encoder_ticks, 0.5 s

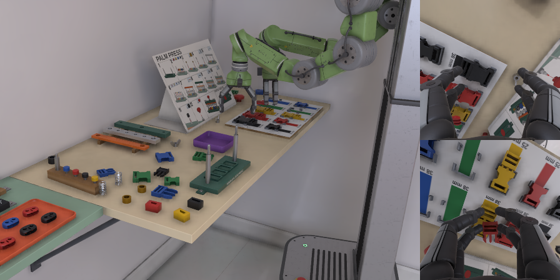R joints -4 -55 87 68 46 -129 -50, 351 -181 66, -7 -1 -100, -19 98 0, 18, tips 18 -17 147, 18 17 147, -18 21 148, -18 -21 148. L joints -30 -4 49 62 51 -136 -88, 458 -24 67, 0 0 -100, 98 19 0, 99, tips 18 58 147, 18 -57 147, -18 -57 147, -18 58 147. Torso joints 740. Base. Camera 160 1772 657, 20 -91 -37, -97 -23 4
1999,1417,3035,2819,2572,579,1479,18,18,-17,147,18,17,147,-18,21,148,-18,-21,148,1704,2004,2601,2758,2632,498,1050,99,18,58,147,18,-57,147,-18,-57,147,-18,58,147,740,0,0,2048

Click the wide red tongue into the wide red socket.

2002,1424,3033,2813,2572,578,1476,18,18,-17,147,18,17,147,-18,3,142,-18,-4,141,1705,2010,2597,2753,2630,501,1047,100,18,58,147,18,-58,147,-18,-58,147,-18,57,147,740,-29,87,1867
